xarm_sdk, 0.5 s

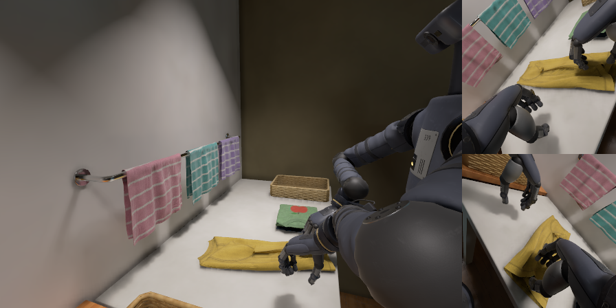R 345 -37 51, 5 3 -100, 87 49 6, 36, tips 15 21 124, 21 72 125, 4 73 125, -12 73 122, -27 75 109. L 379 146 75, 6 -3 -100, -91 42 -7, 37, tips 15 -21 124, 21 -73 125, 4 -73 125, -12 -73 122, -28 -75 109. Base. Camera 313 712 492, 41 -89 -18, -91 -41 -3
right.set_servo_cartesian([345.3, -37.3, 51.2, 176.6, 0.0, 119.5])
right.set_gripper_position(319)
right.move_thumb(14.6, 21.5, 123.9)
right.move_index(21.4, 72.4, 125.2)
right.move_middle(3.9, 72.6, 125.1)
right.move_ring(-12.4, 73.2, 121.9)
right.move_little(-27.1, 75.0, 109.5)
left.set_servo_cartesian([378.6, 146.4, 75.4, -176.1, 0.1, -114.9])
left.set_gripper_position(326)
left.move_thumb(14.8, -20.9, 124.4)
left.move_index(20.9, -72.7, 125.3)
left.move_middle(3.7, -72.9, 125.5)
left.move_ring(-12.5, -73.4, 121.6)
left.move_little(-27.7, -75.4, 109.1)
base.move(0.0, 0.0, 0.0)

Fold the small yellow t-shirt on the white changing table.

right.set_servo_cartesian([345.5, -38.2, 52.1, 176.1, 0.2, 121.0])
right.set_gripper_position(327)
right.move_thumb(14.6, 20.6, 123.9)
right.move_index(21.4, 72.5, 125.1)
right.move_middle(3.9, 73.5, 125.1)
right.move_ring(-12.4, 73.3, 121.9)
left.set_servo_cartesian([374.3, 140.6, 72.9, -176.1, 0.1, -114.9])
left.set_gripper_position(328)
left.move_thumb(14.9, -20.3, 124.4)
left.move_index(20.9, -72.2, 125.3)
left.move_middle(3.8, -72.9, 125.5)
left.move_ring(-12.5, -73.2, 121.5)
left.move_little(-27.7, -75.5, 109.1)
